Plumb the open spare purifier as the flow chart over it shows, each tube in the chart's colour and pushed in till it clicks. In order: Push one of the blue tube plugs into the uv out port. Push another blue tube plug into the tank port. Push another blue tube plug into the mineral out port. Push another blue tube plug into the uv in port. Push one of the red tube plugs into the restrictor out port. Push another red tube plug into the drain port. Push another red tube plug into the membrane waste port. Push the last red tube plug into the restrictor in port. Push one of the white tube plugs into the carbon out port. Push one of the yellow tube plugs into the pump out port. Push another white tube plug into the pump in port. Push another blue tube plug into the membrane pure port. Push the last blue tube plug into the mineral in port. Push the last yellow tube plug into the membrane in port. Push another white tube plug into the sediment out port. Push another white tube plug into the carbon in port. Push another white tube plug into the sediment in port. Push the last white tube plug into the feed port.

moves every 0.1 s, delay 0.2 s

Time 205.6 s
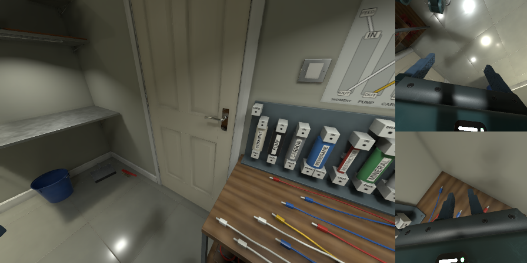C527 R705572260573567516521500402030e618558197 L395569279501600500401501484110e365543216 E491527

R500502500 L500503500
R500509500e500509500 L500509500e500509500
R500517500e500518501 L500517500e500517500
R500521500e500521500 L500521500e500521500
R500518500e500519500 L500519500e500519501
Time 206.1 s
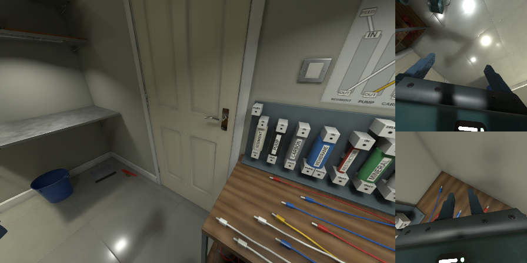C527 R705572260573567516521500402030e618559197 L395570279501600500401501484110e365544216 E491527

R500513500e501514500 L500513500e500514501
hold
hold
hold
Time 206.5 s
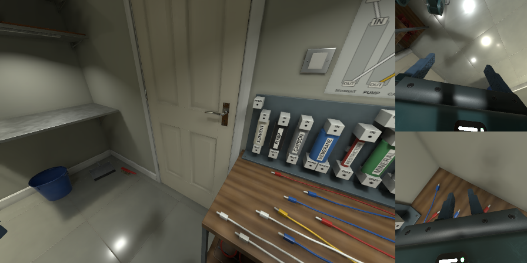C527 R705572260573567516521500402030e618558197 L395569279501600500401501484110e365543216 E491527

hold
hold
E494503
E473512
E444526
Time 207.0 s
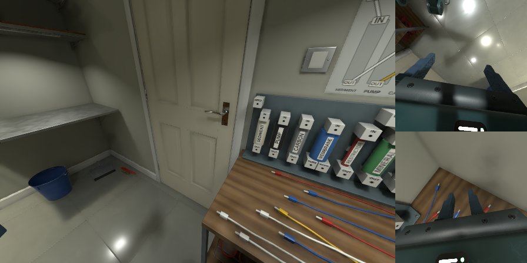C527 R705572261572567516522500402030e618558198 L395569279501600500401501484110e365543216 E491527

E419537
E412541
E428533
hold
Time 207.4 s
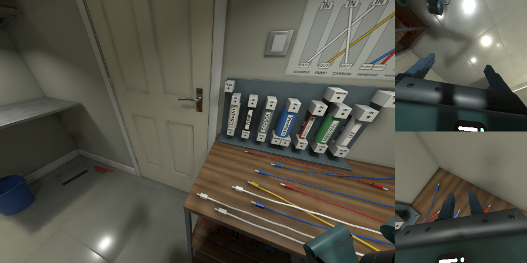C533 R691569308567567532543500410030e622555226 L386567254501600500408501461110e371541186 E478533

hold
hold
hold
hold
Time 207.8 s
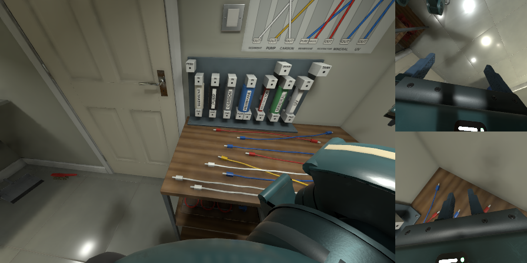C538 R672567345559567545560500420030e620553251 L383565231501600500417501444110e382539162 E466538

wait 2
R499505508
R497511516
R496516525
R496520529500501500500
